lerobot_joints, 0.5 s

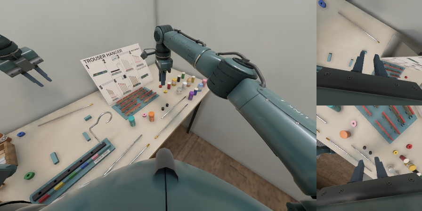R joints 91 -8 -74 31 77 -99 112, 596 8 977, -1 1 -100, 96 30 -1, 30. L joints 64 66 -31 78 69 -109 64, 482 522 1033, 20 1 -98, 87 -45 17, 26. Torso joints 359. Base. Head 3 46. Camera 110 4 1288, 70 3 -72, 5 -100 0
{"right_j1.pos": 90.8, "right_j2.pos": -8.4, "right_j3.pos": -74.1, "right_j4.pos": 31.4, "right_j5.pos": 77.3, "right_j6.pos": -98.9, "right_j7.pos": 111.8, "right_grip.pos": 27, "left_j1.pos": 63.6, "left_j2.pos": 65.9, "left_j3.pos": -30.8, "left_j4.pos": 78.3, "left_j5.pos": 69.4, "left_j6.pos": -109.5, "left_j7.pos": 64.1, "left_grip.pos": 23, "t1.pos": 359.1, "forward.pos": 0.0, "left.pos": 0.0, "turn_left.pos": 0.0, "pan.pos": 2.8, "tilt.pos": 45.7}

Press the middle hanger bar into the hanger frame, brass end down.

{"right_j1.pos": 90.8, "right_j2.pos": -8.4, "right_j3.pos": -74.1, "right_j4.pos": 31.4, "right_j5.pos": 77.3, "right_j6.pos": -99.0, "right_j7.pos": 111.7, "right_grip.pos": 27, "left_j1.pos": 59.7, "left_j2.pos": 61.6, "left_j3.pos": -30.0, "left_j4.pos": 68.1, "left_j5.pos": 71.5, "left_j6.pos": -103.5, "left_j7.pos": 79.3, "left_grip.pos": 23, "t1.pos": 358.5, "forward.pos": 0.0, "left.pos": 0.0, "turn_left.pos": 0.0, "pan.pos": 3.0, "tilt.pos": 45.6}
